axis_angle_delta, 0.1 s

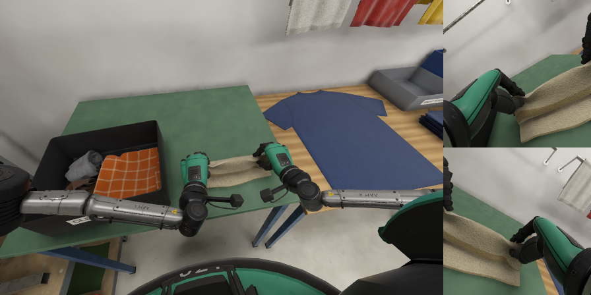R 421 -214 926, 60 17 -78, 80 -1 61, 10, tips 14 28 125, 24 52 126, 6 53 127, -10 43 56, -22 41 51. L 423 -30 928, 60 -17 -78, -79 1 -61, 1, tips 15 -34 124, 25 -48 125, 5 -52 126, -11 -42 56, -22 -42 51. Base. Head -11 49. Camera 89 -16 1411, 63 -13 -77, -20 -98 1

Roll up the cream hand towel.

right position: -0.7 -0.1 -0.1; rotation: -0.06 -1.00 -0.01 5.0; gripper: 0.0; thumb: 0.2 2.1 -0.6; index: -0.3 -1.2 -0.4; middle: -0.1 -1.3 -0.7; ring: 0.0 0.0 0.0; little: 0.1 -0.1 0.1
left position: -0.7 0.0 -0.2; rotation: 0.01 -1.00 0.00 4.7; gripper: 0.0; thumb: 0.1 -1.9 -0.6; index: -0.3 0.8 -0.3; middle: 0.0 1.0 -0.6; ring: 0.0 0.0 0.0; little: 0.1 0.0 0.0
base: 0.0 0.0 0.0
